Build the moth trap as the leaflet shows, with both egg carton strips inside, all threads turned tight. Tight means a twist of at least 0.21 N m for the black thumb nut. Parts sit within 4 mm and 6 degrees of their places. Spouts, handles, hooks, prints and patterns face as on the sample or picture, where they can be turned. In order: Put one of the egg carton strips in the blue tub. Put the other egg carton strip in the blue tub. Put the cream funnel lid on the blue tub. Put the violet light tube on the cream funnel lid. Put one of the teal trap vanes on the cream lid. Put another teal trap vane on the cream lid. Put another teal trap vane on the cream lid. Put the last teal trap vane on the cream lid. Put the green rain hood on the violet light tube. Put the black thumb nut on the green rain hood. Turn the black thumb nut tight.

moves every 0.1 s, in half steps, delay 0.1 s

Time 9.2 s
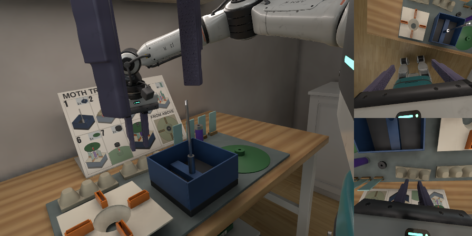C518 R467570406492598516410500456031e545487389 L499514310500600500552500586128e460458247

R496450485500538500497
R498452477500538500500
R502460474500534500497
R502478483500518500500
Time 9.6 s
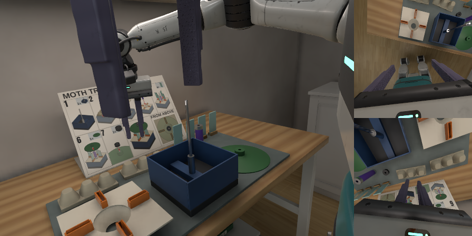C518 R466561402496598517402500480028e543482386 L499513310500600500552500586128e460458247

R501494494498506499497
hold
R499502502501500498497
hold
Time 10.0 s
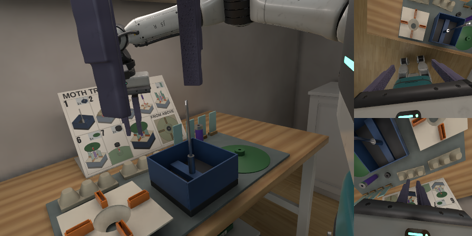C518 R466558400498599517401500489019e542480385 L499514310500600500552500586128e460458247

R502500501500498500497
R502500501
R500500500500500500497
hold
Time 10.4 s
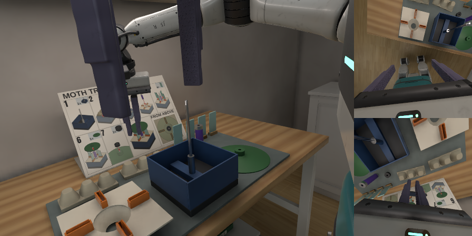C518 R466558400498599517401500488013e542480385 L499513310500600500552500586128e460458247

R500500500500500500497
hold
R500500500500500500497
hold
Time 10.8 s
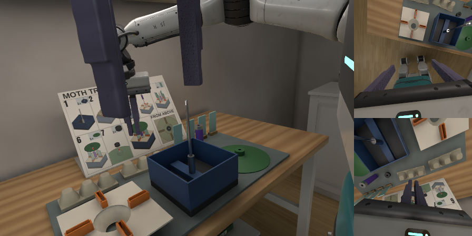C518 R466558400498599517401500488009e542480385 L499513310500600500552500586128e460458247

R499504502500498500537
R501512507500494500500
R504524513500486500500
R505534516500476500500
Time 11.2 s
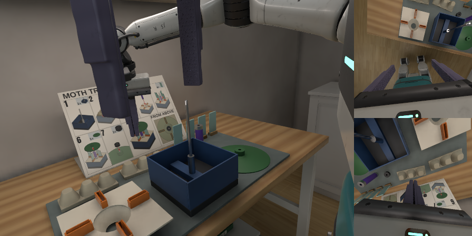C518 R466559401498598517401500486002e542481385 L499513310500600500552500586128e460458247

R504540518500468500500
R503544517500462500500
R502546514500464500500
R502540510499470502500
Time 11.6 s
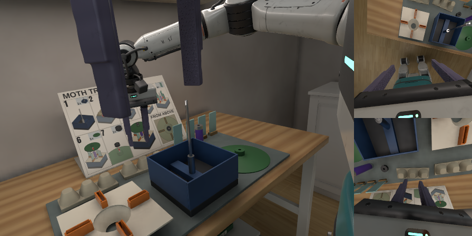C518 R467569405494599516408500461039e545485388 L499513310500600500552500586128e460458247

R502530505499478502500
R501520503
R500510500
R498502499500500500500
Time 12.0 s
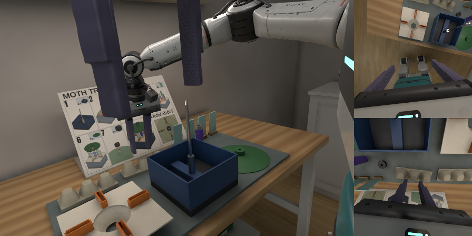C518 R468574406491599514414500449039e546489390 L499513310500600500552500586128e460458247

hold
R500500500
hold
R500504500
R499512502
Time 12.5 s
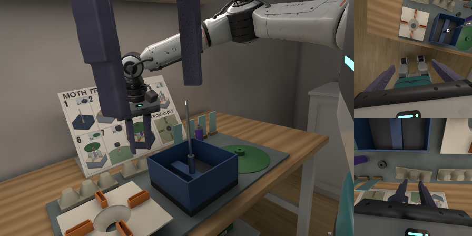C518 R467575406491599514414500449039e546489390 L499513310500600500552500586128e460458247

R498522504503500499500
R498530504
R499528502
R499522502
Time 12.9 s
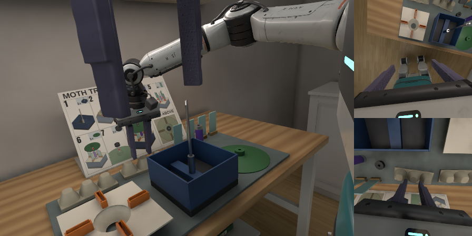C518 R467580406492598516414501449039e545491389 L499514310500600500552500586128e460458247

R500516500
hold
hold
hold
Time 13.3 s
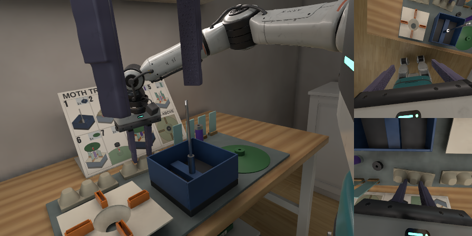C518 R467582406491598516414501449039e544493389 L499513310500600500552500586128e460458247

R500500500500500500497
hold
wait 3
R500500500500498500497
hold
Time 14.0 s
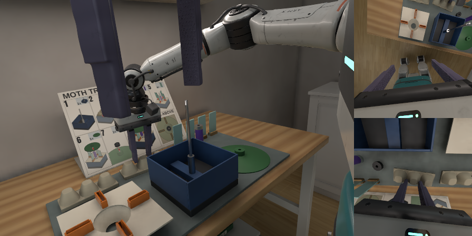C518 R467582406491598516414501449036e544493389 L499513310500600500552500586128e460458247

R500500500500500500497
hold
hold
hold
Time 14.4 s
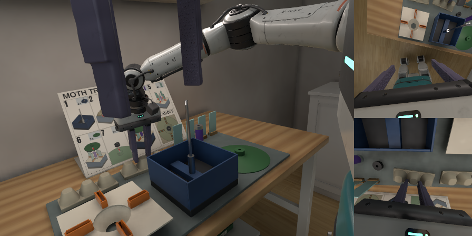C518 R467582407491598516414501448033e544493389 L499513310500600500552500586128e460458247

hold
R500488500
R498470499500502500500
R498446499499510502500
R498432495500520500500e504462493
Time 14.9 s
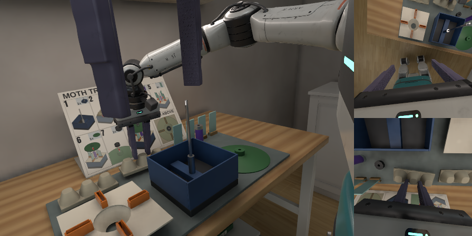C518 R467578406491598516414500450032e545492389 L499514310500600500552500586128e460458247

R499432493500530500500e493458487
R497442487500536500500e488470487
R499448484500538500500e488474487
R499450479500536500500
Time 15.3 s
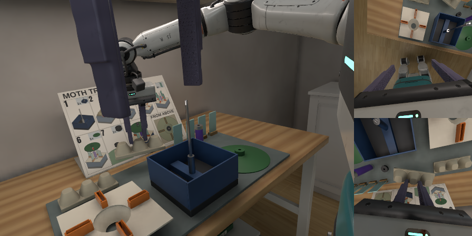C518 R467564404495598517404500471032e544484388 L499513310500600500552500586128e460458247

R503454472500536500500
R507458468498538499500
R513464462498538499500
R516470459500536500500
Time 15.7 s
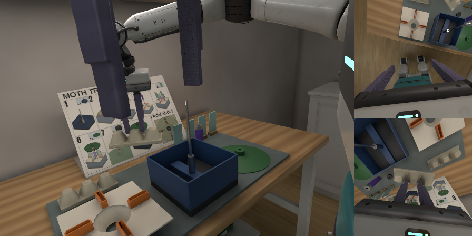C518 R468554398500598517400500499032e542479385 L499514310500600500552500586128e460458247

R524480456500536500500
R531488455500538500500
R535494457500538500500
R539500459498538499500
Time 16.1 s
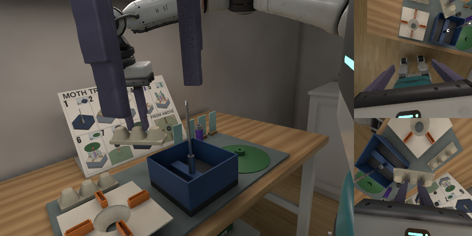C518 R473550388504598517404499527032e544474384 L499514310500600500552500586128e460458247

R539504462498538499500e513484500
R541508463500536500500
R544508466500536500500
R545510469498538499500
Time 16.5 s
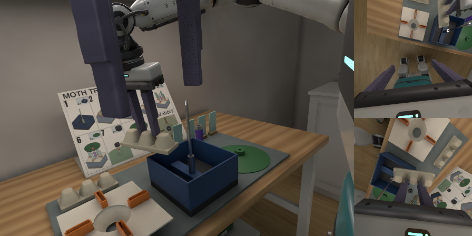C518 R481551381508598516413499549032e548470384 L499514310500600500552500586128e460458247

R547514470498538499500
R548516471500536500500
R547516474500530500500
R543514477500522500500e524494505
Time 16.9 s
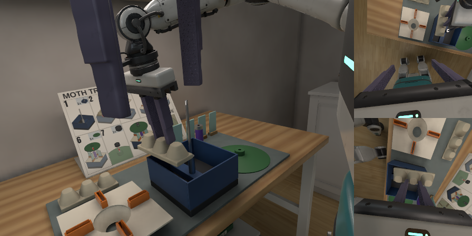C518 R491554374512598513430499571032e553470386 L499514310500600500552500586128e460458247

R530512484498512499500e516494504
R517506493
hold
hold
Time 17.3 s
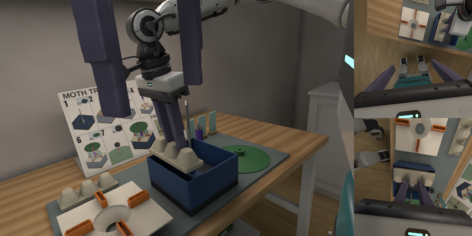C518 R498556371513599511438500578032e557469387 L499513310500600500552500586128e460458247

R500500500
hold
R500502500
R501514498
R503532499501500498500
R503552499
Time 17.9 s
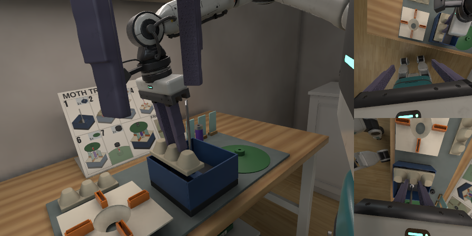C518 R498558371513599511438500578032e557469388 L499513310500600500552500586128e460458247

R500566500e487544513
R500568500e488548514
R500560500
R500542500
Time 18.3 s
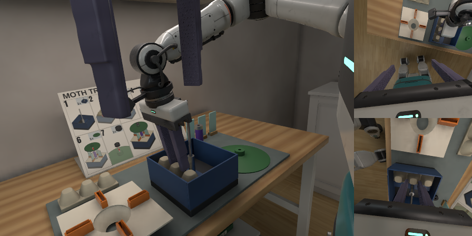C518 R499572370515598511438500578032e554477390 L499514310500600500552500586128e460458247

R500528500
R500514500
R500504500
hold
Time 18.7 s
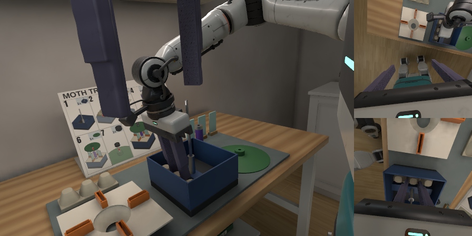C518 R498577370514598511438500578032e552480390 L499513310500600500552500586128e460458247

hold
R500500500
hold
hold
hold
R500500500500500500505
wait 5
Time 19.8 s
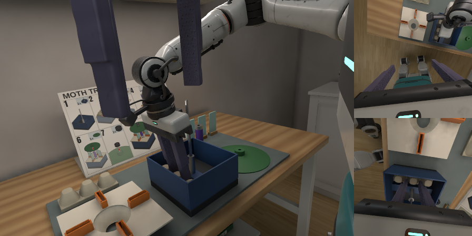C518 R498577370514598511438500578037e552480390 L499513310500600500552500586128e460458247

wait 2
R500486500
R497468501
R488444501503508504500
R479428503504516506503
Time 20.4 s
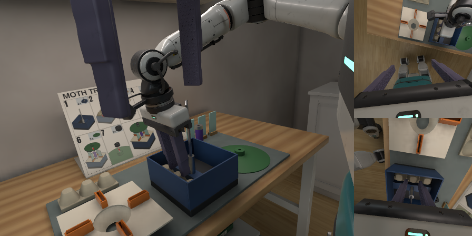C518 R498573371514598511438500579037e553479390 L499513310500600500552500586128e460458247

R464438504504526509500
R454458506506534510500
R447474507507536513500
R443480507506536514503
